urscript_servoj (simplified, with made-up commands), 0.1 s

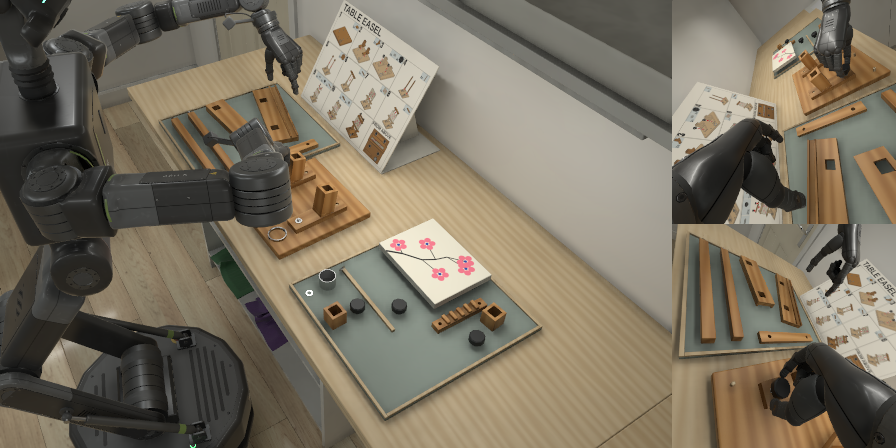R joints 96 19 -111 108 62 -39 42, 399 71 929, 1 0 -100, 47 88 0, 21, tips 14 22 124, 17 71 125, 7 45 70, -10 41 62, -22 41 56. L joints 68 62 -56 83 103 -74 -45, 504 343 1013, 0 0 -100, -50 87 0, 56, tips 15 2 124, 15 -95 125, 6 -44 74, -10 -40 66, -22 -39 60. Torso joints 328. Base. Camera 237 -1059 1887, 20 68 -70, 96 -28 0
right: servoj([1.6778, 0.3324, -1.9429, 1.8840, 1.0844, -0.6761, 0.7363])
right: rq_move(199)
right: set_thumb([0.014, 0.022, 0.124])
right: set_index([0.017, 0.071, 0.125])
right: set_middle([0.007, 0.045, 0.070])
right: set_ring([-0.010, 0.041, 0.062])
right: set_little([-0.022, 0.041, 0.056])
left: servoj([1.1801, 1.0866, -0.9727, 1.4532, 1.8009, -1.2996, -0.7780])
left: rq_move(105)
left: set_thumb([0.015, 0.002, 0.124])
left: set_index([0.015, -0.095, 0.125])
left: set_middle([0.006, -0.044, 0.074])
left: set_ring([-0.010, -0.040, 0.066])
left: set_little([-0.022, -0.039, 0.060])
set_torso([0.328])
set_base([0.000, 0.000, 0.0000])

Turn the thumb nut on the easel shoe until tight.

right: rq_move(224)
right: set_thumb([-0.003, 0.029, 0.124])
right: set_index([0.033, 0.064, 0.125])
left: rq_move(106)
left: set_thumb([0.016, 0.002, 0.124])
left: set_index([0.015, -0.096, 0.125])
left: set_middle([0.006, -0.044, 0.075])
left: set_ring([-0.010, -0.040, 0.067])
left: set_little([-0.020, -0.039, 0.060])
set_base([0.000, 0.000, -0.0005])
